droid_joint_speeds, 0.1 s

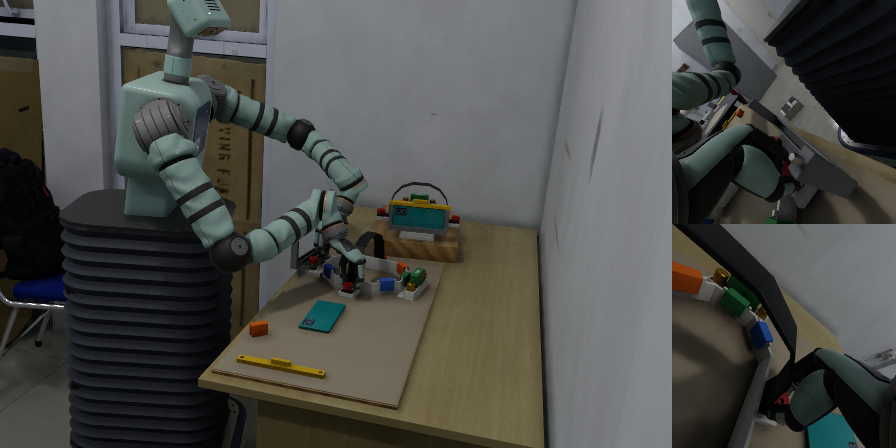R joints 36 21 -36 99 44 -132 130, 502 -162 40, 0 0 -100, 74 -67 0, 14, tips 9 21 104, 17 45 104, 3 52 105. L joints 70 35 -77 82 129 -71 -55, 432 23 50, 0 0 -100, 54 84 0, 14, tips 15 -25 104, 17 -54 106, 3 -48 104. Torso joints 238. Base. Camera 430 -1714 685, 2 95 -30, 100 0 6

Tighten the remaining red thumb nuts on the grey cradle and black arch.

[0.09, 0.60, -0.39, 0.32, 0.09, 0.91, -0.89, 1.00, -0.049, -0.131, 0.081, -0.002, 0.067, 0.037, 0.002, 0.044, 0.026, -0.09, 0.25, -0.02, 0.38, -0.44, 0.66, 0.60, 1.00, 0.032, 0.132, 0.071, 0.003, -0.110, 0.061, 0.002, -0.028, 0.019, 0.000, 0.000, 0.000, 0.00]
